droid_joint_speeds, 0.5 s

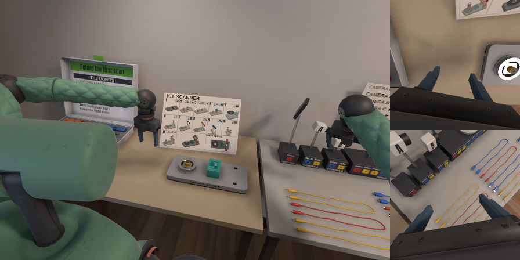R joints 116 86 -90 107 -108 101 -135, 653 -710 255, 32 -35 -88, -53 -84 14, 110. L joints 113 40 -103 116 106 -84 62, 662 90 125, 1 -1 -100, -19 -98 1, 69. Torso joints 478. Base. Camera -105 -267 679, 85 16 -50, 21 -98 6

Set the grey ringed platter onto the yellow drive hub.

[0.00, 0.00, 0.00, 0.00, 0.00, 0.00, 0.00, 0.00, 0.00, 0.41, -0.05, 0.05, -0.07, -0.10, -0.47, 0.37, 0.001, 0.000, 0.000, 0.000]
